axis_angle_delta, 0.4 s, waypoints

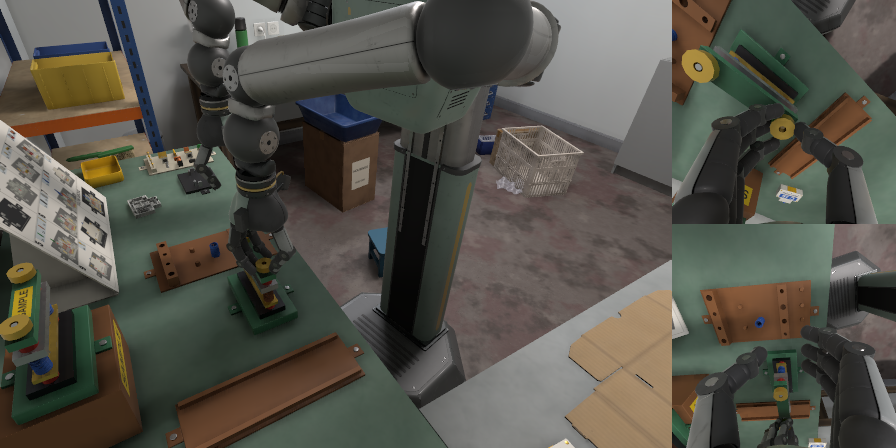R 423 -143 185, 0 -1 -100, -98 22 0, 39, tips 0 -29 145, 23 28 147, 0 28 147, -23 28 147. L 490 87 142, 1 -2 -100, -39 92 -2, 23, tips 0 19 145, 23 -9 144, 0 -22 147, -23 -11 145. Base. Camera 750 564 600, -54 -61 -58, -75 66 0

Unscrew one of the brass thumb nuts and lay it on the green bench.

right position: 0.0 0.0 0.0; rotation: 0.99 0.07 0.08 0.1; gripper: 3.9; thumb: 0.0 0.0 0.0; index: 0.0 0.0 0.0; middle: 0.0 0.0 0.0; ring: 0.0 0.0 0.0
left position: 0.0 -0.2 0.0; rotation: 0.00 -0.02 1.00 55.2; gripper: 0.8; thumb: 0.0 -0.7 -0.2; index: 0.0 -0.1 0.0; middle: 0.0 1.3 -0.4; ring: 0.0 -0.1 0.0
